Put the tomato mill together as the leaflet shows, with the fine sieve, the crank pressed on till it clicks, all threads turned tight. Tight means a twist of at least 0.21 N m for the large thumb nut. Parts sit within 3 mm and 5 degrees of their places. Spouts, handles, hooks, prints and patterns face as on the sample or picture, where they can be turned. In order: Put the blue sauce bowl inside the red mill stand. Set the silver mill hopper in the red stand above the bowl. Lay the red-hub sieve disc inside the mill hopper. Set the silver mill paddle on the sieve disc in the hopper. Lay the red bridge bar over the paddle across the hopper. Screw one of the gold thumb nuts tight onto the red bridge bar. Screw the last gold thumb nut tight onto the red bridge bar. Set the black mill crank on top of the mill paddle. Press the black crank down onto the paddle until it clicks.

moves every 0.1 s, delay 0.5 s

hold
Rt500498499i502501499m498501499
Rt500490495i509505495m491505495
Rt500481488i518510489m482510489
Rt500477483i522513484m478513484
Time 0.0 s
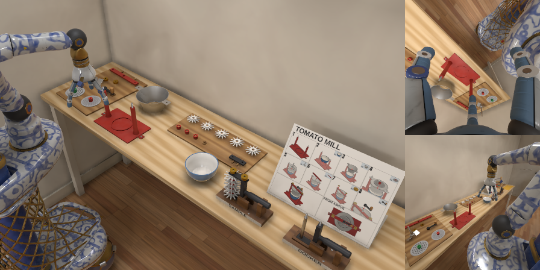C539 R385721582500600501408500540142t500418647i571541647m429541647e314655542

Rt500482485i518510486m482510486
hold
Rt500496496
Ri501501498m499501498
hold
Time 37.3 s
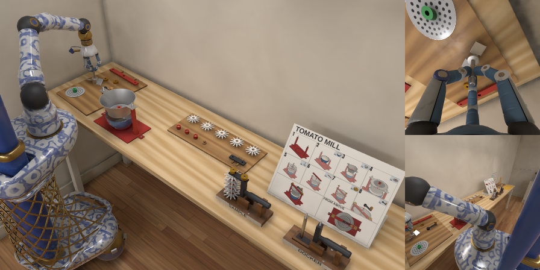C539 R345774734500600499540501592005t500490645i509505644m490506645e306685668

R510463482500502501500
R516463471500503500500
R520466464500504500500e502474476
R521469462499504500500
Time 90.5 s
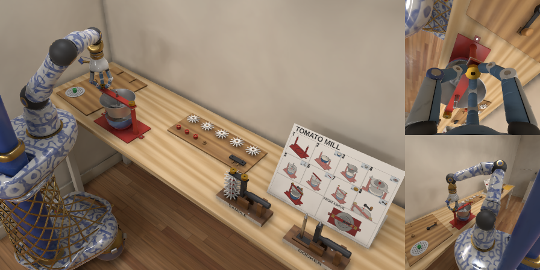C539 R380751654500600499572500570023t500481645i518510645m484510646e373669575

R500500500500473500500t500494500i504503500m494504500
R500500500500481500500t500495501i505503500m493503500
R500499503500490500500
R500500505t500498501i501501501
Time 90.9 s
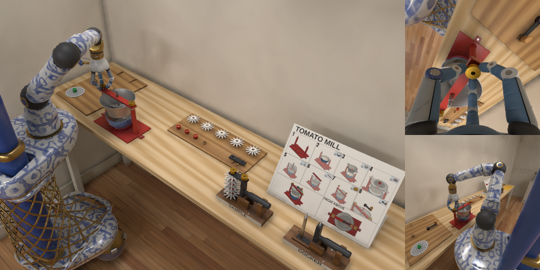C539 R380751653500600500554500584027t500479646i520511646m483511646e377673574

R498500508
R493500508t500499500i499500500
R486500503e500498505
R482500495e497498497
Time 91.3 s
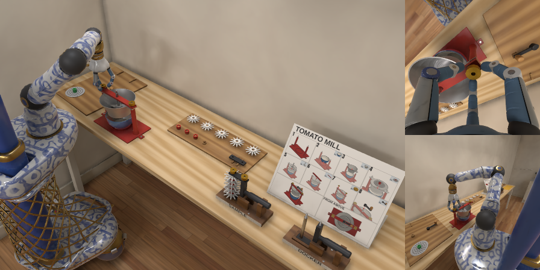C539 R380751654500600500527500596039t500473646i525514646m477514646e381677573

R488500484e495501485
R499500475e494506475
R514500476m505492499e496509477
R524500485m507484499e501510486
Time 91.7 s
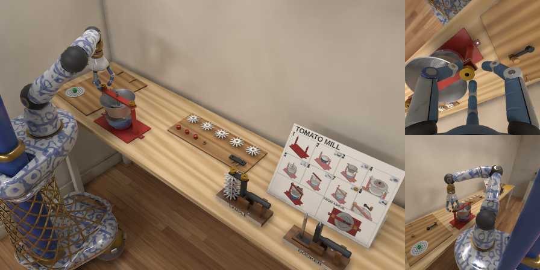C539 R377751656500600500527500596041t500472647i524514647m475515646e381676576

R527500503499500500500m506490499e507506503
R524500517m501497500e511502518
R514500527m499501500
R502501531i485508499
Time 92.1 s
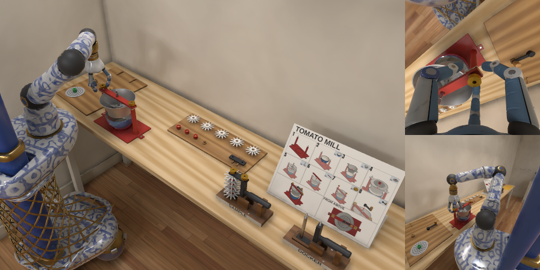C539 R376751650500600500527500596048t500472647i524514646m469525648e380677571

R485501523i488502498
R473500512i497500500
R468500500t500509498i500499500e494494498
R474500488t500512497e493498484
